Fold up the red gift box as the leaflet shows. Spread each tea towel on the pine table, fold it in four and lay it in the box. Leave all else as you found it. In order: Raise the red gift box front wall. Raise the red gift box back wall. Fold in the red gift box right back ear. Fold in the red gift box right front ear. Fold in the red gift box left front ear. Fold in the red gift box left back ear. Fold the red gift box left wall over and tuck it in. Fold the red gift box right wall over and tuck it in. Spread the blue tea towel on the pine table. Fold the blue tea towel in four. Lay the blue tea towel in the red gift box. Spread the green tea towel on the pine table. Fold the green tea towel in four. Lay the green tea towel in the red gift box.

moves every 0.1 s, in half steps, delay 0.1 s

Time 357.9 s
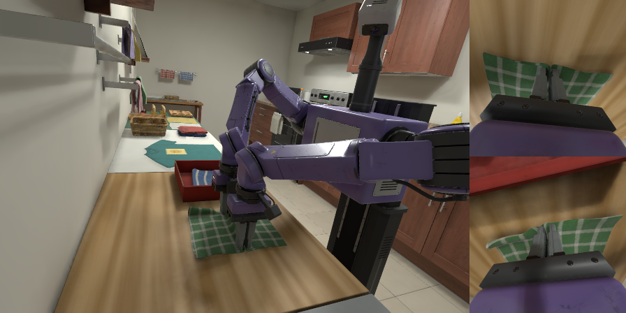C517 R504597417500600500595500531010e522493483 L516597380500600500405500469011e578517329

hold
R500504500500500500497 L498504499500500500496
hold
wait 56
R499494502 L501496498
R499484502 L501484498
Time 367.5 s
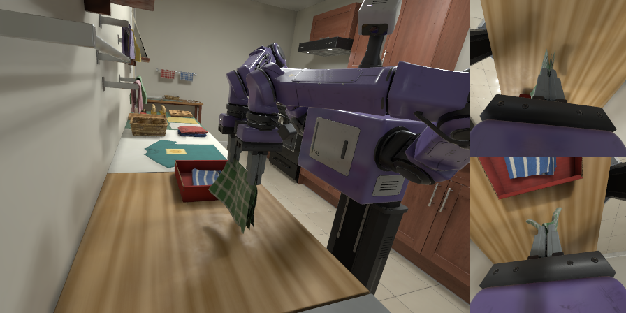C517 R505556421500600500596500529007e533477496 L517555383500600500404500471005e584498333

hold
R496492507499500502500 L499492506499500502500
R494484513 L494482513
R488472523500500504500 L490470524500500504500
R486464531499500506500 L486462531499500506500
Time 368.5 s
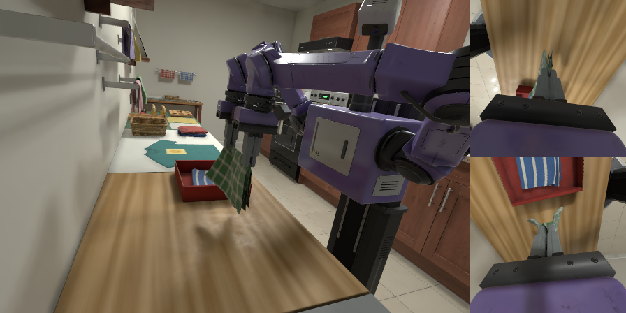C517 R500546430494600498596506529007e537473508 L512546393494600498404494471005e579492341

R468484560498498511500e505502560 L469484558498500511500
R467486562498500511500 L467486562498500511500
R463490564498500511500 L466488563498500511500
R460490565498500511500 L462490566497498512500
R460492565498500511500 L460492565497498512500e466492552
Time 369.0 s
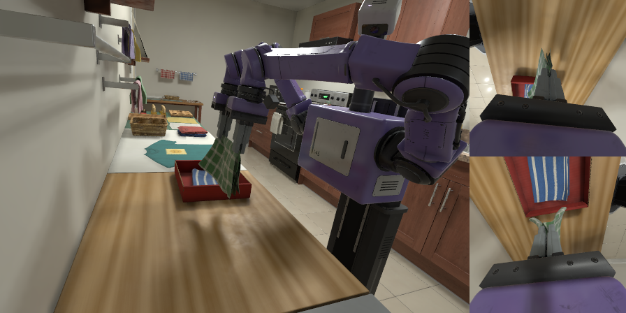C517 R493543443487599496595514529007e538474520 L505543405487599496405487471005e572489350

R460492565498500511500 L460492565497498512500e465496553
R460494565498500511500 L460494565498500511500
R460496565498500511500 L461496563495500511500
R461498563497498512500 L461498563497500512500
R459502562497500512500 L458502564496500514500
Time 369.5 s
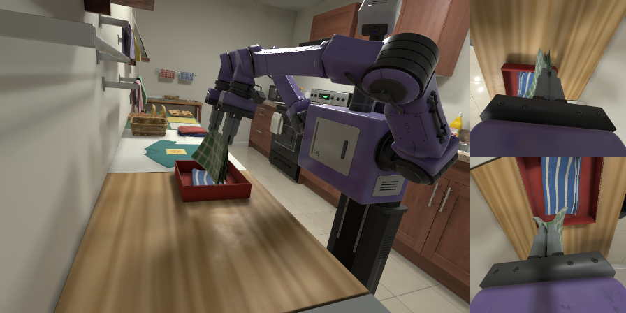C517 R485542456480598494593521529007e540476531 L497542418480598494407479471005e566488362

R457504563496500514500 L457504563495500516500e472506558
R457508563495500516500e501538564 L455508562495500516500
R455512562495500516500e494554571 L455512562497500517500
R456516560495500516500e493558569 L456516560497500517500
R458518556497500517500e493560564 L459518559496500518500
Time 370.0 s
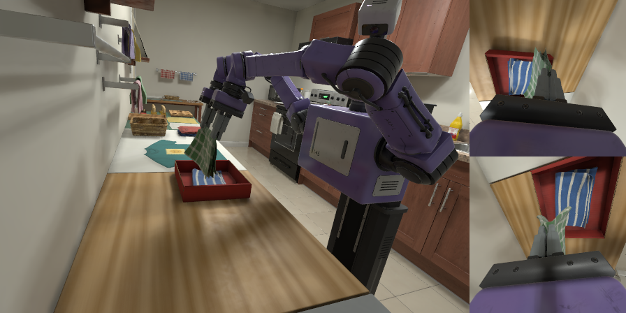C517 R476543469470595490591532528007e540485544 L488543431470595491409469472005e560489375

R463522552497500517500e497562559 L461522551494500517500
R467528546497500517500e500558554 L466528547494500517500
R471534539496500514500 L471536539495500516500
R476538532496500514500 L477540530496500514500
R484536523497500512500 L483536520497502512500
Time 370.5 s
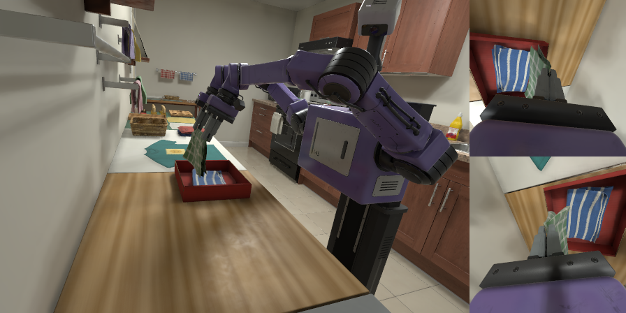C517 R468549479460591487587542527007e540496554 L481548441460591487414458473005e556492385

R491530515 L487530513
R495518509 L495518509499500506500
R498508503499500502500
hold
L500500500
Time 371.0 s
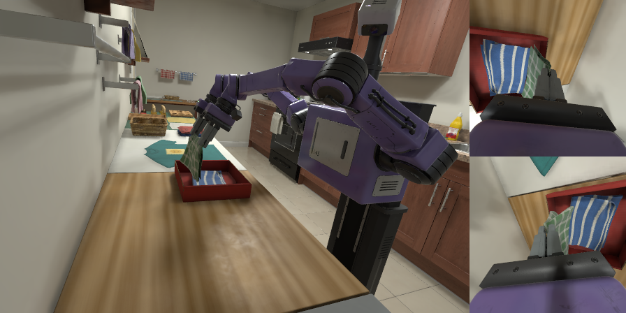C517 R466554481456589486584546527007e540499557 L479553444455588486416453474005e556493387

hold
hold
hold
hold
hold
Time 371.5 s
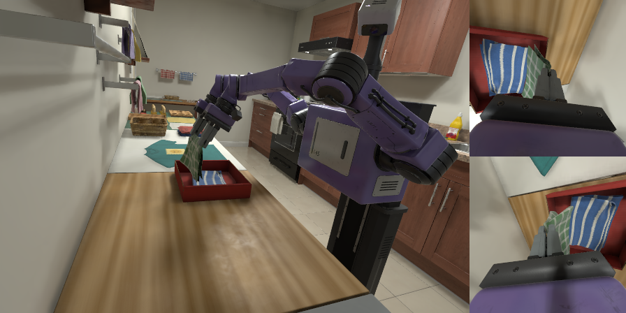C517 R466554482456588486584547526007e540499557 L479553444455588486416453474005e556493387

hold
hold
hold
hold
hold
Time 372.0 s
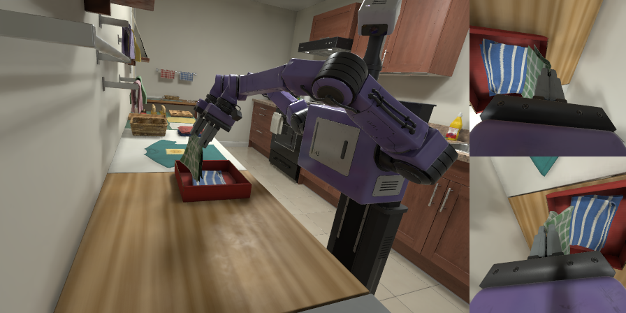C517 R466554482456588486584547526007e540499557 L479553444455588486416453474005e556493387

R499504502 L497506501500502500500
R497512505500502500500 L496512502
R496522507 L492522505
R495528509500504500500 L491528506500502500500
R491536506499502502500 L489536507499502502500
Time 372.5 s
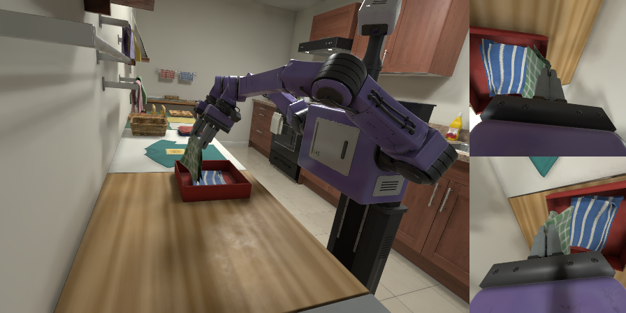C517 R466556482456589486585547526007e540500557 L478555444455588486415453474005e555495388

R490542505498502503500 L488542504501502503500
R495540504 L493538503
R504532505 L502534504e492514498
R521524508501500498500 L519524507500500500500
R535518512e512526522 L535518512501500498500
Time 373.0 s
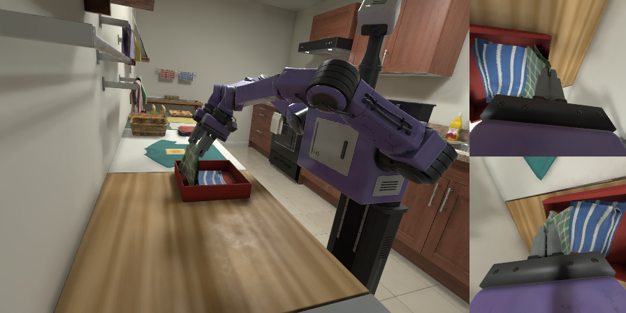C517 R465563483454588486584548524007e539503559 L477563445454588487416452475005e553498388

R547514515502500497500e516542531 L547512515
R553514516502500497500e519556538 L553512516500500496500
R553514516501500494500e517560534 L553516516501500494500
R549518516502500492500e514554527 L552520515501500491500
R544522516505500489500e511542521 L547522515503500488500
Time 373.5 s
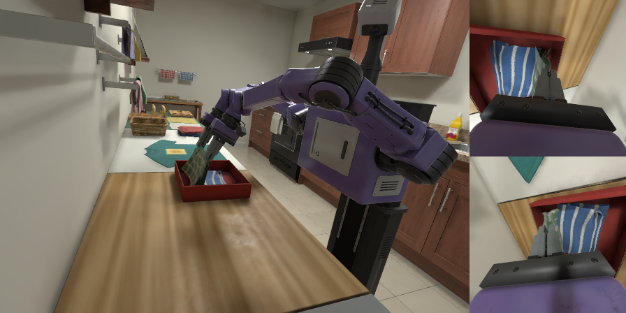C517 R475567487457589487586545525007e543513565 L486566449456589488415454475005e555495388

R543526515506500487500 L544526513504500486500
R543530515505500484500 L541530514505500484500
R541532514505500484500 L539532512505500484500
R538534511506500483500 L538534511503500483500
R536536510506500483500 L538536511504500482500
